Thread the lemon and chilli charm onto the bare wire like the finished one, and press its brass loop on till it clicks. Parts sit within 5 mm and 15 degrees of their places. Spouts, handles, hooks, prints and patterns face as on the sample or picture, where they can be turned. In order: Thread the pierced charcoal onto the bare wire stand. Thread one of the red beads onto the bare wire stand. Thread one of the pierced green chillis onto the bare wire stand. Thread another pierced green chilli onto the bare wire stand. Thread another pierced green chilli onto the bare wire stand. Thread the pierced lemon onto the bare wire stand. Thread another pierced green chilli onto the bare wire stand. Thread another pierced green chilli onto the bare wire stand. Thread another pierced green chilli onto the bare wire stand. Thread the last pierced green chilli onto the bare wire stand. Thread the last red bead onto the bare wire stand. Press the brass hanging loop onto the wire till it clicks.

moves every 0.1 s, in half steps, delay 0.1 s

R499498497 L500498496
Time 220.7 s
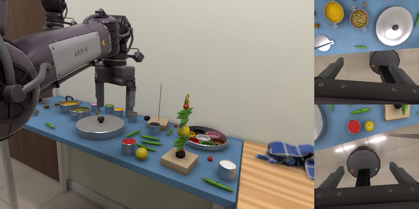C516 R472544378500600500581500441110e457512291 L395517454500600500580500441110e340405425

B502500500
R502500496 B508501500
B517503500
B525505501
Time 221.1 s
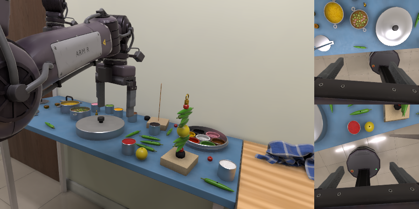C516 R473544379500600500580500441110e458512292 L396517455500600500580500441110e341405427

B532506501
B537506500
B542507500
R500498496 B545508501
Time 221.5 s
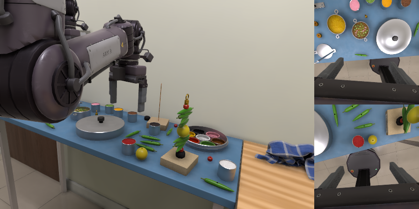C516 R480544394500600500581500441110e464512305 L403518470500600499580500441110e347405439

B548508501
B549508501
B548508501
L501498498 B545508501
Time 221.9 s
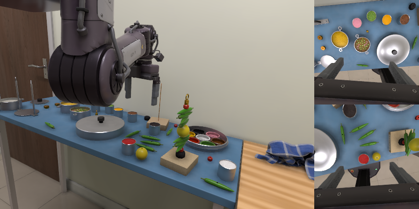C516 R489544413500600500581500441110e473512324 L412517489500600500581500441110e356405458

B542507501
B537506500
B532505500
B525505500
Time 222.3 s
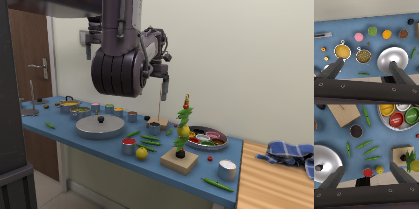C516 R497544430500600500581500441110e482511341 L421518506500600499581500441110e364405475

B517503501
B509502500
hold
hold
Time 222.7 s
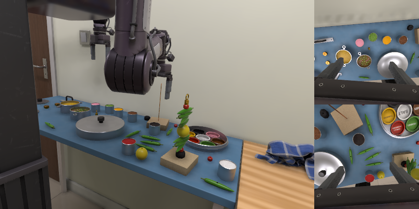C516 R500544436500600500581500441110e486511348 L423518512500600499581500441110e367405482

hold
hold
hold
R502500501
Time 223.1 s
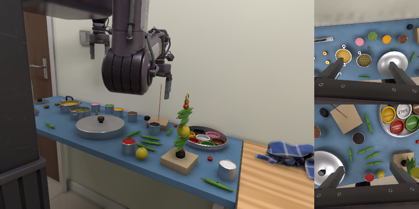C516 R500544435500600500581500441110e486512349 L423517511500600500581500441110e368405482

hold
Re485500506
Re477500508 L499496493500500500460
R508496507 L498496495500500500460
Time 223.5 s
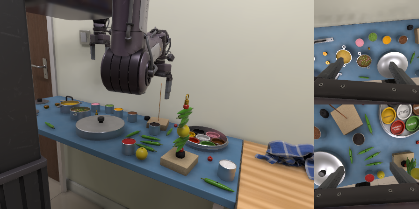C516 R500544436500600500581500441110e484512349 L423517511500600500581500441110e368405483

R524492527 L499498497500500500460
R530492537507498495500 L501500498500500500460
R528492536517496489500 L503500499500500500460
R522494526525494484500 L502498496502500501465
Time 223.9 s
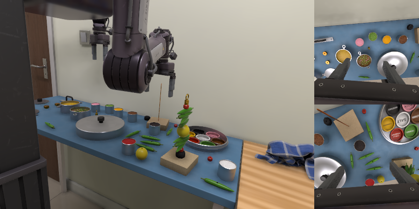C516 R505543442503600504581500442110e484512354 L423518511500600499581500441072e368405483

R516494516529492480500
R514492512529492480500
R513492514530492482500
R513492518530492482500
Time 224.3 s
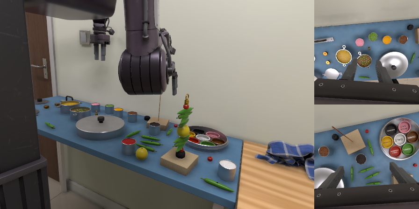C516 R508541447516595525585500447110e494511346 L423517511500600500581500441044e368405483

R513492518530492482500
R514488517530492482500
R514486512532490483500
R512484500531490485500
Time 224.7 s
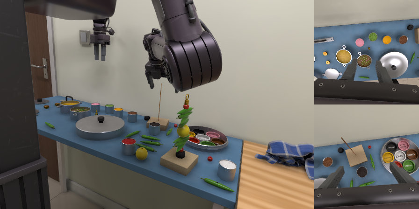C516 R511539451527584548588499452110e515504338 L423517511500600500581500441044e368405483

R507480483527492488500
R498480458518496492500
R484484437
R482488438
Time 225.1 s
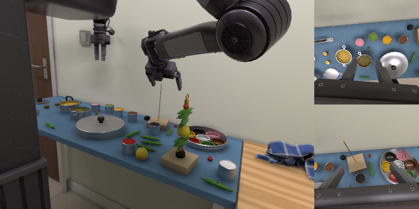C516 R512535446530572562590500456110e538488335 L423517511499600500581500441044e368405483

R486492451
R491494470
R496498486
hold
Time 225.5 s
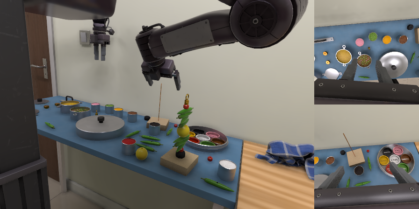C516 R510533437530572562590500456110e542482331 L423517511500600500581500441044e368405483

hold
hold
hold
hold
R494498494 L497496494
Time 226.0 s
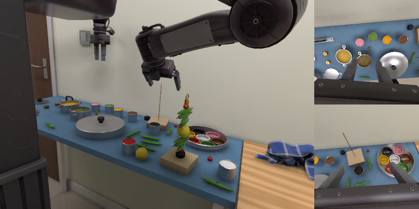C516 R510534437530572562590500456110e542482331 L423517511500600500581500441044e368405483

hold
hold
hold
L499498497
L496498500501500498500
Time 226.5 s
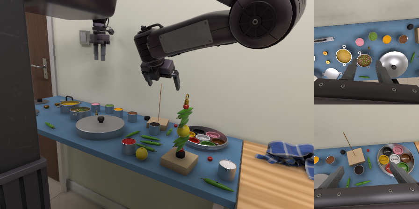C516 R509534437530572562590500456110e541483332 L423517511500600500581500441044e368405482

R497498496 L488498505502500496500
L480498512505500496500
L471500520506500494500e474502488
L464504524509502491500e461510483
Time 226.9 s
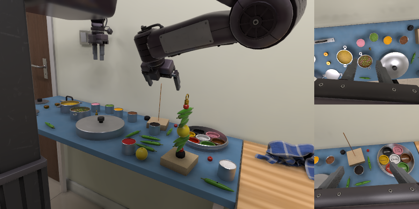C516 R510534436530572562590500456110e541483332 L421517512501600501581500441044e364406481

L462506525510502490500e451518480
L459512521511502488500e447524476
L461520517512504486500
L470528509510508485500
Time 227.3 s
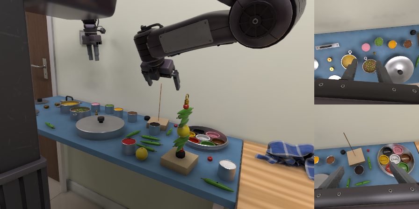C516 R509533437530572562590500456110e541482332 L412519518510599509580497440044e353410476

L486536501510510485500e448554474
L502544492511512483500e457568479
L522550480510514482500e460576481
L543552471510518482500e474584486
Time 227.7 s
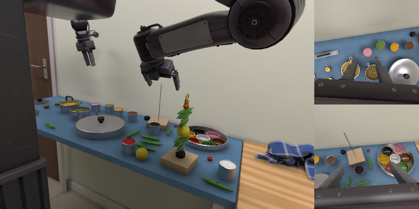C516 R509533436530572562590500456110e541483332 L409528519523596515574493434044e341422470

L563550464511522483500e482590490
Re499504502 L584544459512524482500e496592495
L600536454512528482500e507590499
L609528450513530484500e520580509
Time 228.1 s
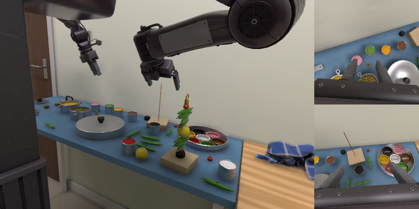C516 R509534436530572562590500456110e541483332 L422539512538591517562489422044e337441468

L609522446514530487500e531572515
L607510447514528487500e537562516
L600504447513528489500e539552517
L588498452512526491500e539544517
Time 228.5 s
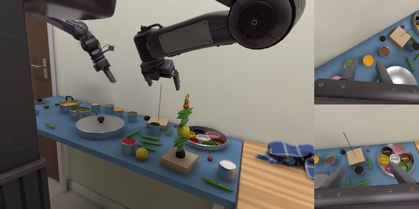C516 R509534437530572562590500456110e541483332 L446544502552584516541492409044e343457470

L574496456511522492500e536534517
L559492464510518494500e531524515
L540492472506514497500e524516511
L523496483504508497500
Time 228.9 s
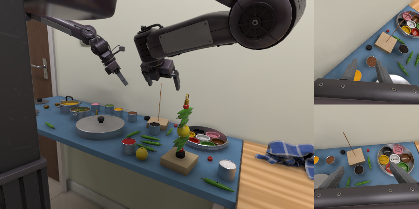C516 R509534436530572562590500456110e541483332 L464544493559580513524498403044e351465474

L509498491
hold
hold
hold
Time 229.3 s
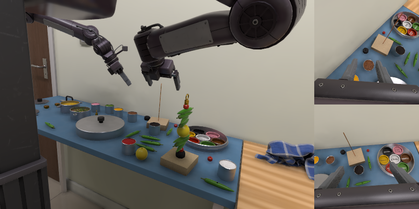C516 R509534436530572562590500456110e541483332 L467543490560579512520500402044e353466474

hold
hold
L500500500
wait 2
L515516501
